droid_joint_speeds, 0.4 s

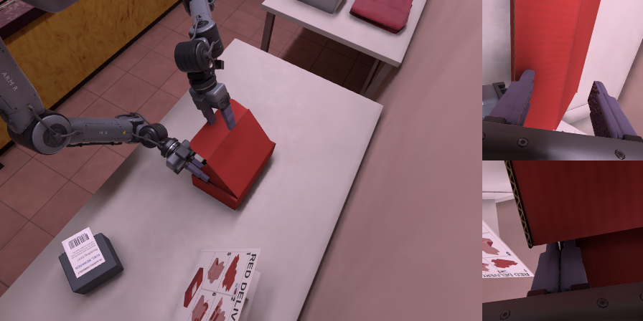R joints 13 12 -96 62 79 -23 45, 415 -79 908, 98 -2 -21, 3 100 2, 6. L joints 7 17 -45 117 -30 -93 -13, 388 35 1041, 43 -1 -90, 90 -1 43, 64. Torso joints 638. Base. Camera 655 -399 1732, -19 45 -87, 85 53 9

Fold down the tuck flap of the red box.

[0.00, 0.00, 0.00, 0.00, 0.00, 0.00, 0.00, 1.00, 0.11, 0.11, -0.17, -0.16, 0.02, 0.19, 0.16, 0.27, 0.000, 0.000, 0.000, 0.000]
